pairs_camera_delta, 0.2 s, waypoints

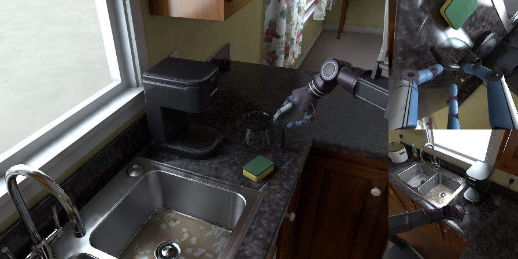R 308 -39 1190, -45 53 71, -73 -68 5, 48, tips 0 -32 147, 28 16 147, -27 16 147. Camera 1705, -6 -84 -55

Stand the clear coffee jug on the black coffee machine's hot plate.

position x=+1 y=+9 z=+6 grip=-1 thumb thumb_x=+0 thumb_y=+0 thumb_z=+0 index index_x=+0 index_y=+0 index_z=+0 middle middle_x=+0 middle_y=+0 middle_z=+0
